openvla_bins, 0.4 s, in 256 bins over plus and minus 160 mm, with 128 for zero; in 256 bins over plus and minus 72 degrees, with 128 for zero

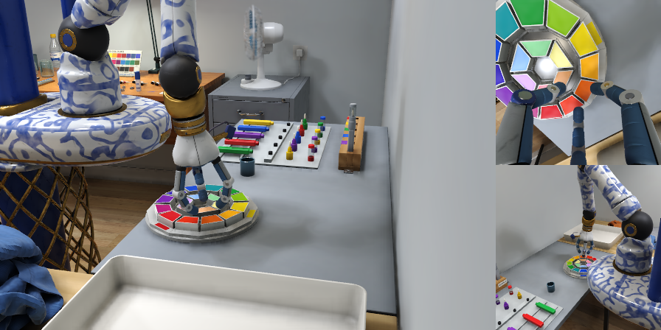R -83 72 978, 14 91 39, 23 35 -91, 42, tips 0 -30 147, 25 14 146, -25 15 146. Base. Camera 1253, -1 -94 -35

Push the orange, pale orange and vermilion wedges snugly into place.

122 134 133 126 149 148 76 128 128 128 128 128 128 128 128 128 128 128 128
